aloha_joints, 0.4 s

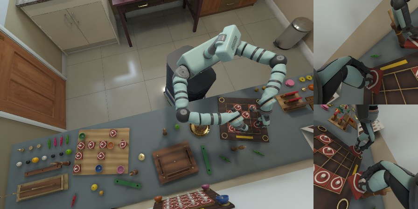R joints 108 61 -72 95 105 -70 44, 630 -90 160, 0 0 -100, 79 61 0, 6, tips 13 30 105, 20 49 105, 6 48 106. L joints 118 48 -88 85 94 -75 85, 675 55 141, 0 -1 -100, -99 11 0, 5, tips 13 -31 104, 20 -50 106, 5 -47 105. Torso joints 110. Base. Camera 551 -604 1182, -33 12 -94, 51 86 -7
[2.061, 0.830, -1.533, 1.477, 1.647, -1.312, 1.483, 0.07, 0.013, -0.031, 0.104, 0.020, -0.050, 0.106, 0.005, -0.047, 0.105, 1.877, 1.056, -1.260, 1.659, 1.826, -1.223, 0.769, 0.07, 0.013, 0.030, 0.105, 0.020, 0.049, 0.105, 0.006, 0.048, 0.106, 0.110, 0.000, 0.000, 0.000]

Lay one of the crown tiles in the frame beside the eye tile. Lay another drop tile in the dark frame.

[2.025, 0.866, -1.568, 1.461, 1.584, -1.320, 1.600, 0.00, 0.013, -0.037, 0.102, 0.019, -0.046, 0.104, 0.005, -0.044, 0.104, 1.958, 0.995, -1.384, 1.830, 1.606, -1.329, 1.386, 0.00, 0.015, 0.039, 0.102, 0.020, 0.044, 0.104, 0.005, 0.045, 0.104, 0.110, 0.000, 0.000, 0.000]
